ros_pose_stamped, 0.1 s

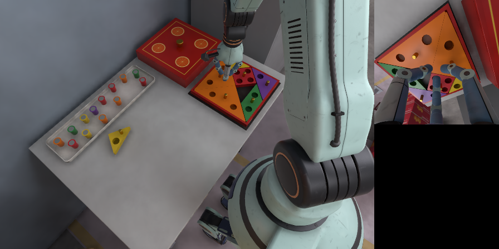R 316 -292 871, -1 1 -100, 47 -88 -1, 20, tips 0 -18 147, 15 9 147, -15 9 147. Base. Camera 84 231 1514, 30 -37 -88, -79 -61 -1
pose: {position: {x: 0.3161, y: -0.2925, z: 0.8708}, orientation: {x: -0.971, y: -0.240, z: 0.003, w: 0.003}}
gripper: {position: 0.0195}
thumb: {thumb_x: 0.0000, thumb_y: -0.0181, thumb_z: 0.1468}
index: {index_x: 0.0152, index_y: 0.0087, index_z: 0.1465}
middle: {middle_x: -0.0153, middle_y: 0.0088, middle_z: 0.1465}
base: {forward: 0.0000, left: 0.0000, turn_left: 0.000}

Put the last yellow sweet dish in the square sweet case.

pose: {position: {x: 0.3395, y: -0.2408, z: 0.8708}, orientation: {x: -0.970, y: -0.244, z: 0.001, w: 0.008}}
gripper: {position: 0.0197}
thumb: {thumb_x: 0.0000, thumb_y: -0.0181, thumb_z: 0.1469}
index: {index_x: 0.0152, index_y: 0.0086, index_z: 0.1467}
middle: {middle_x: -0.0152, middle_y: 0.0087, middle_z: 0.1467}
base: {forward: -0.0001, left: -0.0001, turn_left: 0.000}
